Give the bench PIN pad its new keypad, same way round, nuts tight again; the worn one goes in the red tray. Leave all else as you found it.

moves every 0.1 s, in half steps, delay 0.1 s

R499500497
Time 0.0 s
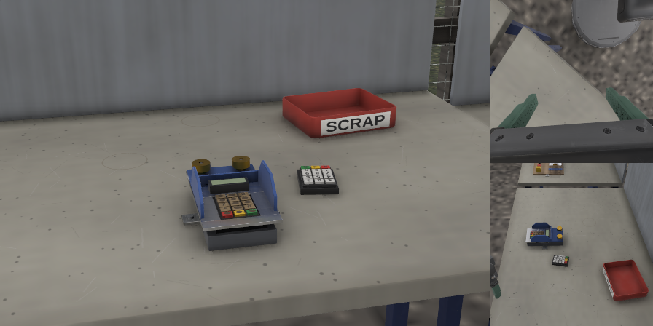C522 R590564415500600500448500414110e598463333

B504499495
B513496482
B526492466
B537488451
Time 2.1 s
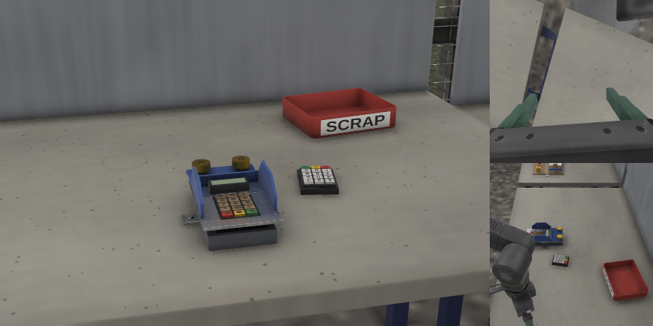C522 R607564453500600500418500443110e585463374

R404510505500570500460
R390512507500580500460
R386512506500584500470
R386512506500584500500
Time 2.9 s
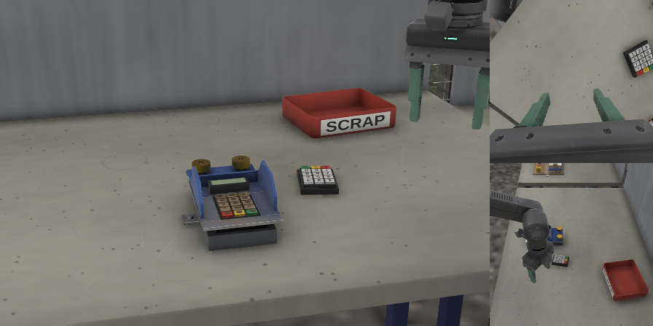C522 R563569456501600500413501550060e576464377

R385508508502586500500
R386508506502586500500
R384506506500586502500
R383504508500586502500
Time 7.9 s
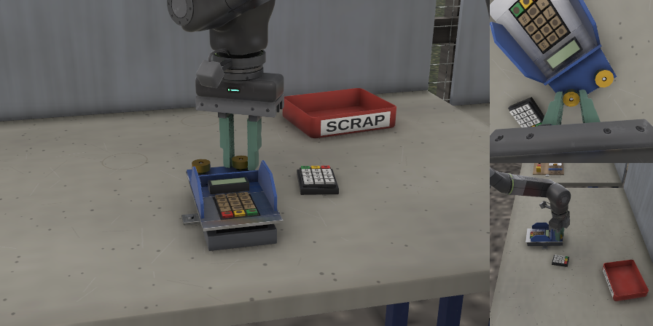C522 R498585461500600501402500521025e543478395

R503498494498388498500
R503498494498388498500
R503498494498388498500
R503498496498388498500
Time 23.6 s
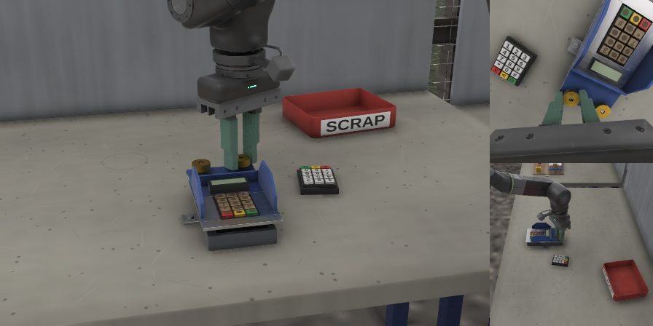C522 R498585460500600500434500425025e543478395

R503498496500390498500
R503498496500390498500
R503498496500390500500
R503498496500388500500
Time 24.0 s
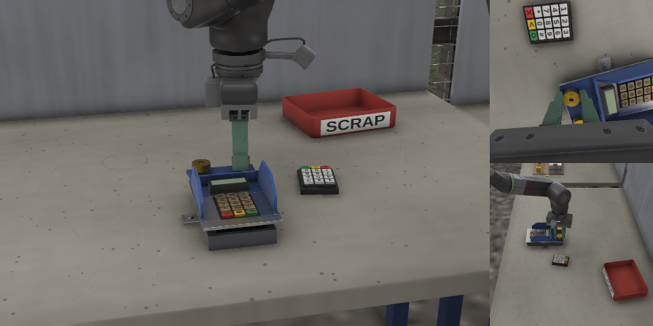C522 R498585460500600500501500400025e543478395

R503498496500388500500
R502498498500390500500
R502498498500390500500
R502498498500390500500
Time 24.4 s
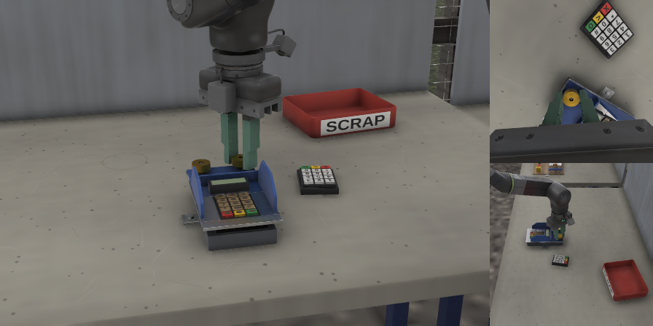C522 R498585460500600500582500442025e543478395

R502498498500388500500
R502498498500388500500
R502498498500400500500
R502498498500420500500
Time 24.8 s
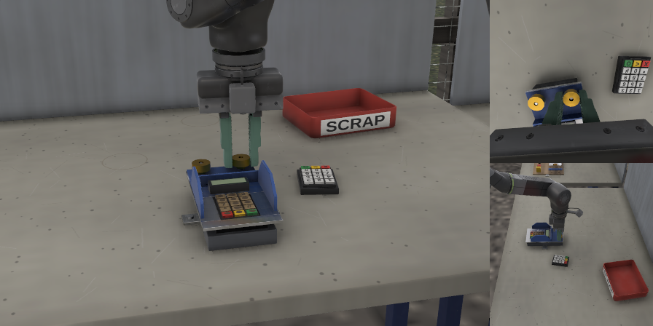C522 R498585460500600500597500522025e543478395

R502498498500448500500
R502498498500478500500
hold
hold
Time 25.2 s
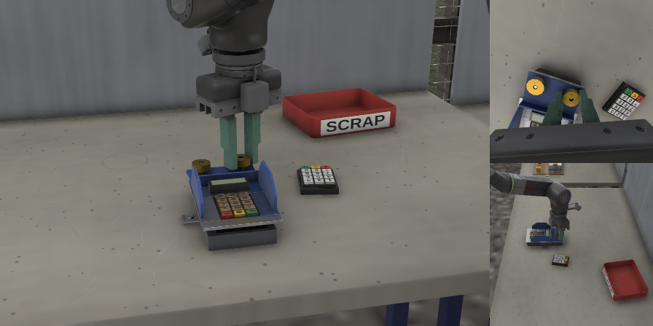C522 R498585460500600500580500560025e543478395

R502498498500500500510
R502498498500500500509
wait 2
R500498498500504500500
R500498498500526500500
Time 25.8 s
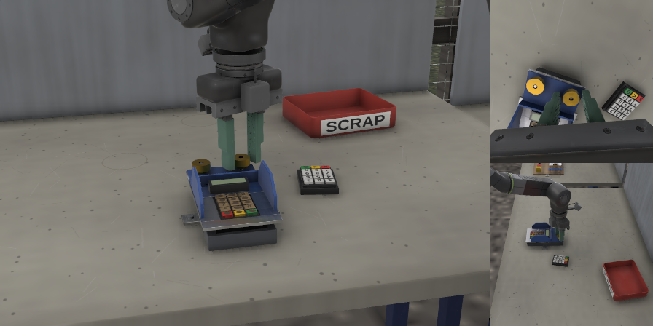C522 R498585460500600500580500560034e543478395

R500500498500552500500
R502500500500580500500
R502498500500600500500
R502498498502608500500
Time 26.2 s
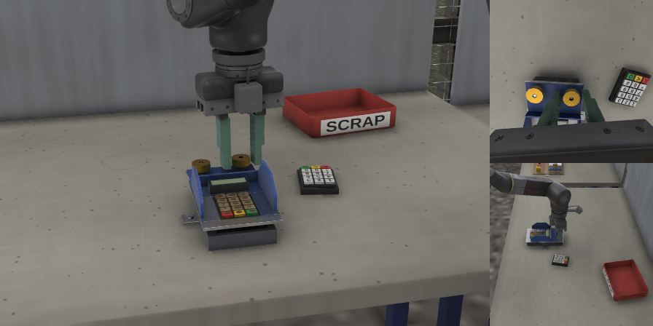C522 R498585460500600500596500526034e543478395

R500498498502610500500
R500498498500612500500
R500498500500612500500
R502500500500610500500
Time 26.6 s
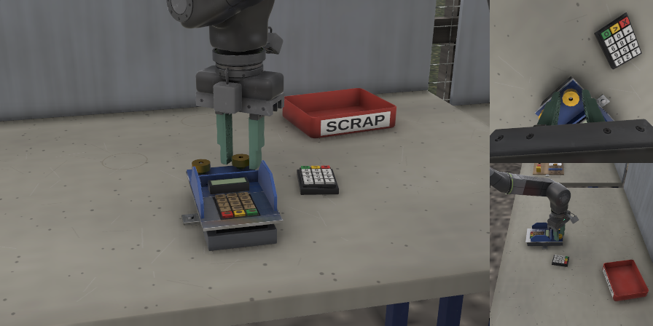C522 R498584460500600500584500446034e543478395

R502500498500610500500
R502498498500610500500
R500498498500610500500
R500498498500612500500
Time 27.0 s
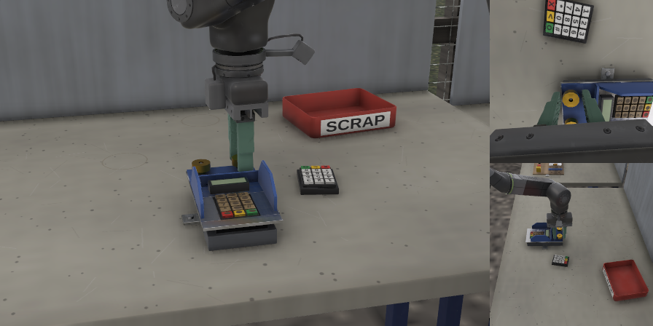C522 R498585460500600500517500401034e543478395

R502498498500612500500
R502498498500610500500
R502500498500610500500
R500500500500610500500
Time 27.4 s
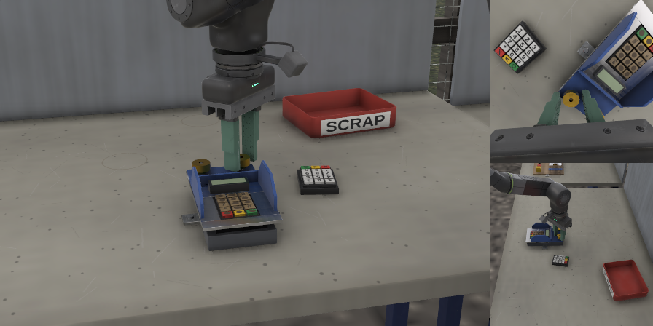C522 R498584460500600500438500422034e543478395

R500498500500610500500
R502498498500612500500
R502498498500612500500
R502498498500610500500
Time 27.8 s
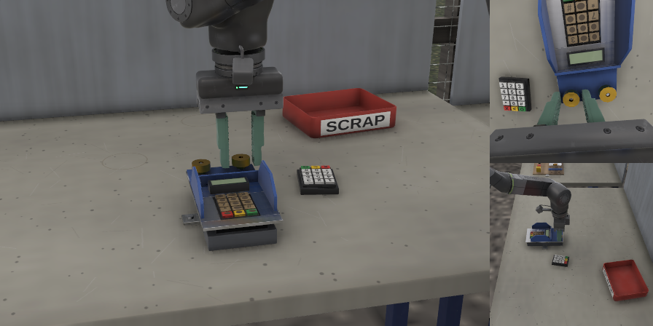C522 R498585460500600500400500494034e543478395

R502498498500610500500
R502500498502610500500
R500500498502610500500
R500498498500612500500
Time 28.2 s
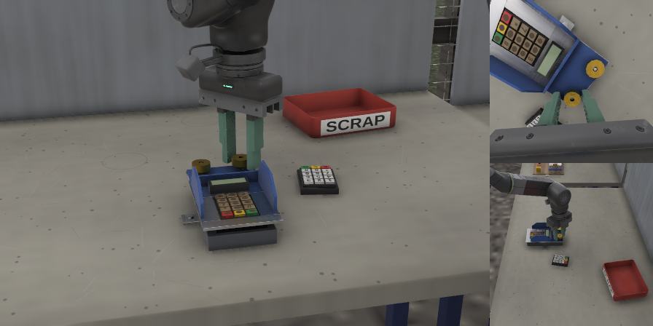C522 R498585460500600500429500570034e543478395

R500498500500608500500
R502498500500590500500
R502498498500566500500
R502498498500536500500
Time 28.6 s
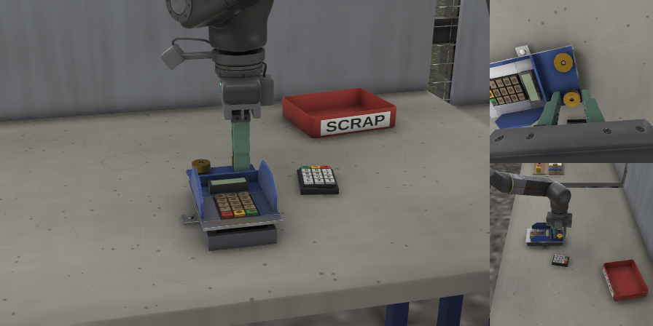C522 R498585460500600500498500600034e543478395

R500500498500512500500
hold
hold
R502498500502500500466
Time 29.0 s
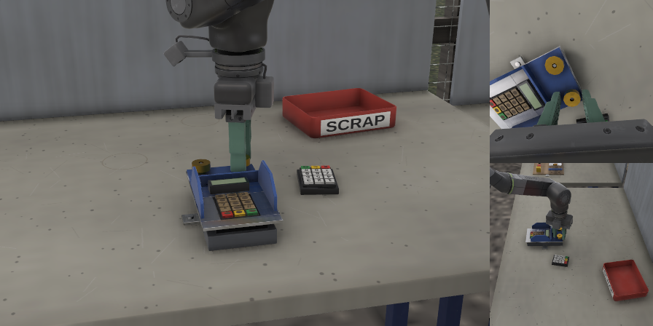C522 R498585460500600500515500599034e543478395

hold
R502498498
hold
hold
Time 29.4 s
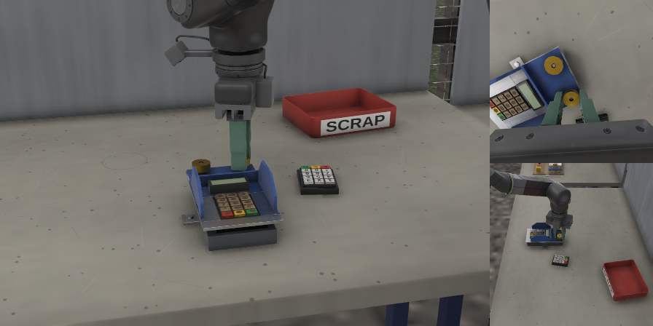C522 R498585460500600500515500599025e543478395

hold
R500498498500496500500
R500498498500474500500
R500498498500448500500
R500498498498420500500
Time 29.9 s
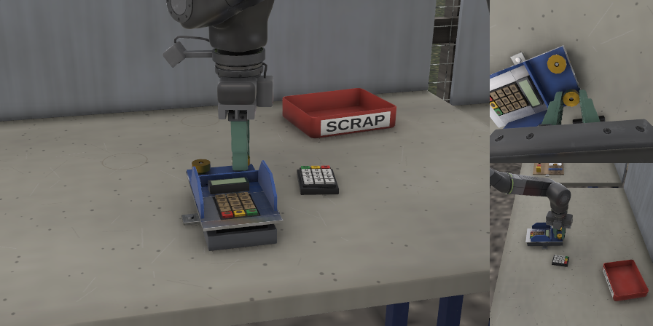C522 R498585460500600500501500600025e543478395

R501498496498400500500
R503498496500390500500
R503498496498388500500
R503498496498390500500
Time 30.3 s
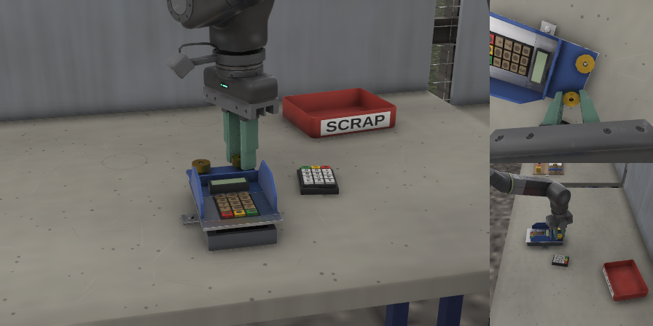C522 R498585460500600500432500574025e543478395

R503498496498390500500
R503498496498390500500
R503498496500390500500
R503498496500388500500
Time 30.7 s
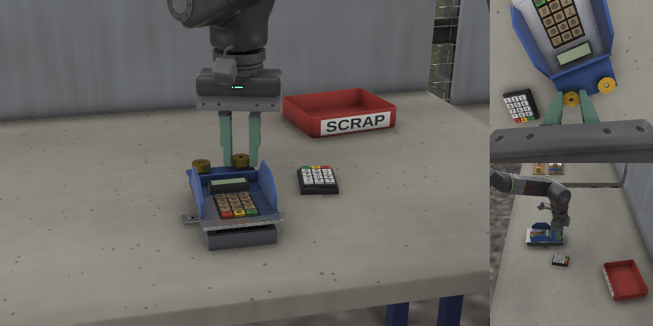C522 R498584460500600500400500499025e543478395

R503498496498388500500
R503498496498390498500
R503498496500390498500
R503498496500390500500
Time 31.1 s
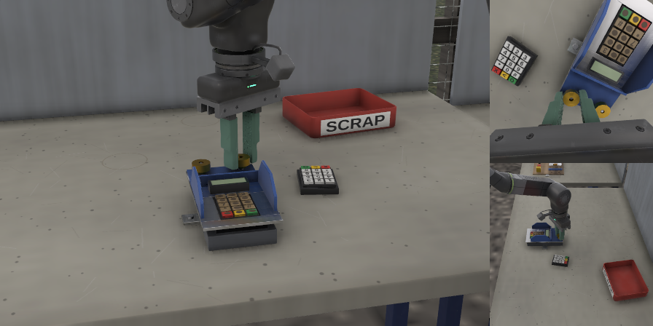C522 R498584460500600500434500425025e543478395

R503498496500388500500
R503498496500388500500
R503498496500390500500
R503498496500390500500
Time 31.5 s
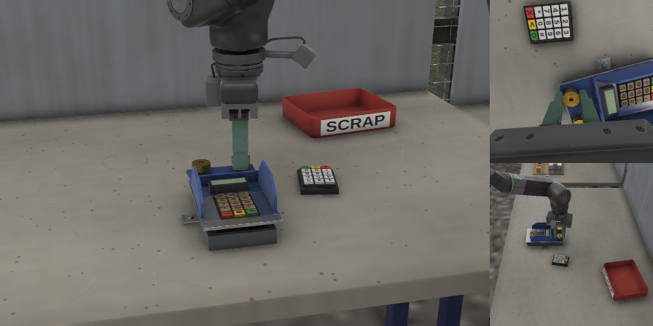C522 R498584460500600500512500401025e543478395

R503498496500390500500
R502498498500390500500
R502498498500388500500
R502498498500388500500
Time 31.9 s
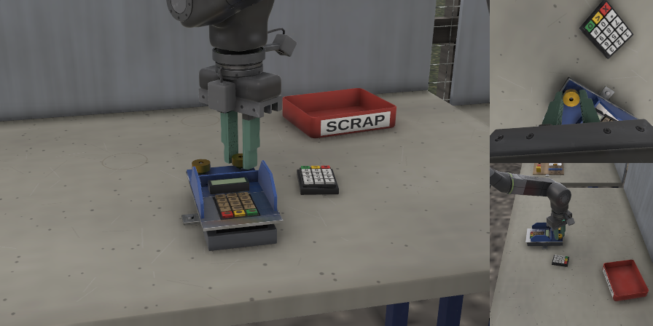C522 R498584460500600500575500434025e543478395

R502498498500390500500
R502498498500390500500
R502498498500392500500
R502498498500410500500
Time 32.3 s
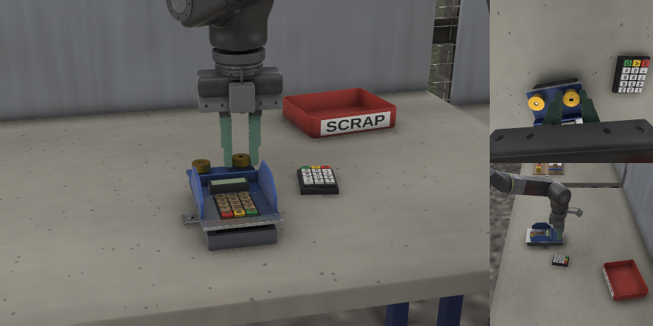C522 R498584460500600500598500522025e543478395

R502498498500432500500
R502498498500462500500
hold
hold
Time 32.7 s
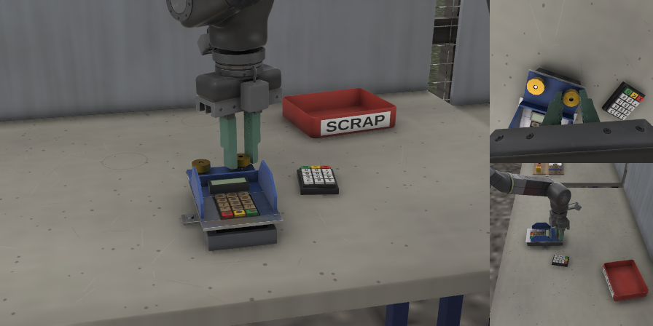C522 R498584460500600500580500560025e543478395

R502498498500500500510
R502498498500500500509
hold
hold
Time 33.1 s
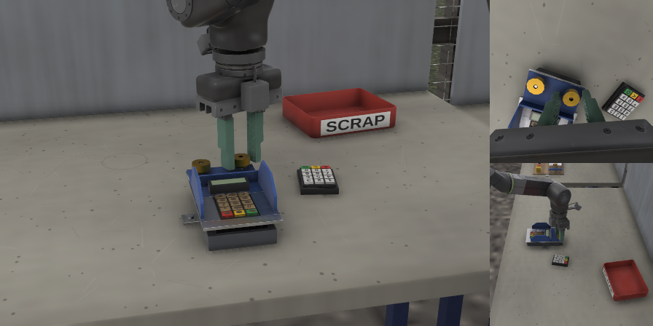C522 R498584460500600500580500560035e543478395

R500498498500506500500
R500498498500532500500
R500498498500562500500
R502498500500588500500
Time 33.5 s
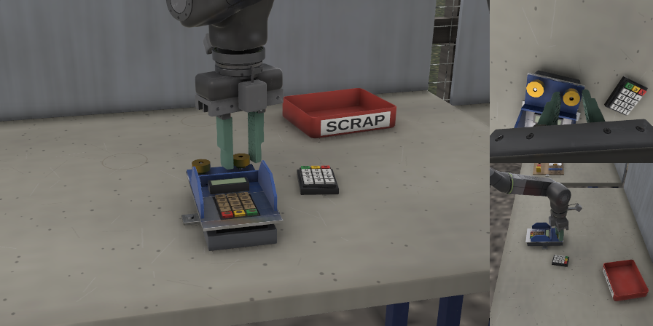C522 R498584460500600500589500545034e543478395

R502500500500604500500
R502500498500610500500
R500498498502610500500
R500498498502610500500
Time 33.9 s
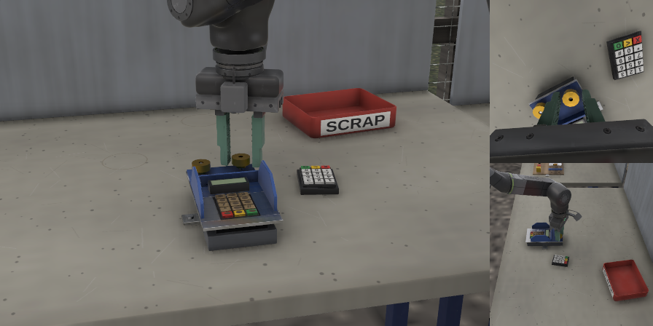C522 R498584460500600500595500470034e543478395

R500498498500610500500
R502498498500610500500
R502500500500612500500
R502500498500612500500
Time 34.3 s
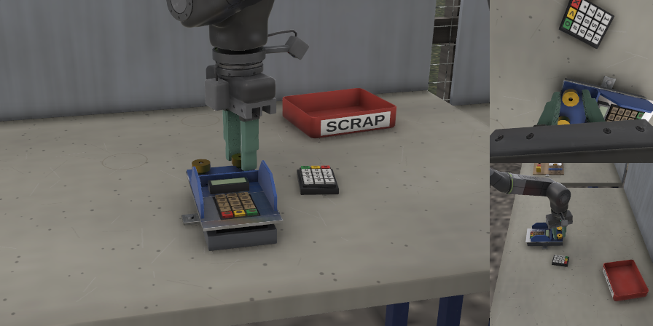C522 R498584460500600500542500409034e543477395

R502498498500610500500
R500498498500610500500
R500498500500610500500
R502498500500610500500
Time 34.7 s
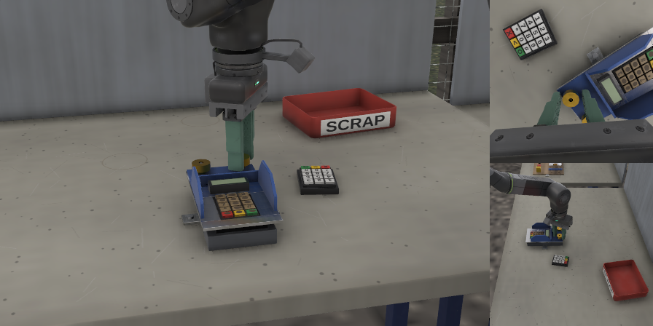C522 R498584460500600500460500408034e543478395

R502498498500612500500
R502498498500612500500
R500500498500608500500
R500500498500596500500
